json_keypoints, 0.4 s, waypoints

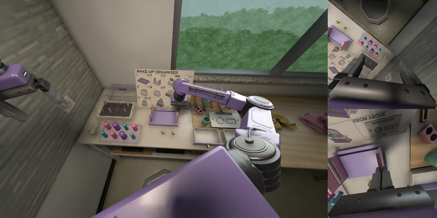R 462 -299 126, 0 -1 -100, -49 -87 0, 7. L 437 208 469, 0 0 -100, 0 100 0, 94. Base. Head -26 54. Camera 116 -32 730, 52 -25 -81, -43 -90 0
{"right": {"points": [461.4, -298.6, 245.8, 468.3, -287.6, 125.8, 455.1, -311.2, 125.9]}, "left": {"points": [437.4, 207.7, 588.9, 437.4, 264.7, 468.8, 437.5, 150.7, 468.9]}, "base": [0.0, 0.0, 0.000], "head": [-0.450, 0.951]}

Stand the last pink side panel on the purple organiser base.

{"right": {"points": [462.3, -299.0, 236.2, 467.5, -291.1, 116.2, 457.8, -308.6, 116.3]}, "left": {"points": [437.5, 207.7, 588.9, 437.5, 264.6, 468.8, 437.5, 150.6, 468.9]}}
